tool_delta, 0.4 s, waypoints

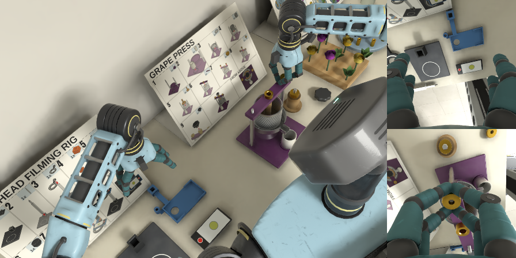R 171 807 713, 0 100 0, 50 0 -87, 0, tips 19 -6 130, 19 6 130, -19 6 131, -19 -5 130. L -219 761 397, 0 100 0, 86 0 51, 112, tips 19 66 131, 19 -66 131, -19 -66 131, -19 66 131. Base. Camera 1014, -11 82 56, 99 13 0

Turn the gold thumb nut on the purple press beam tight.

R499500499500500623501t500510495i500485492m500484491r500514492 L500500500500500500500 B500500500
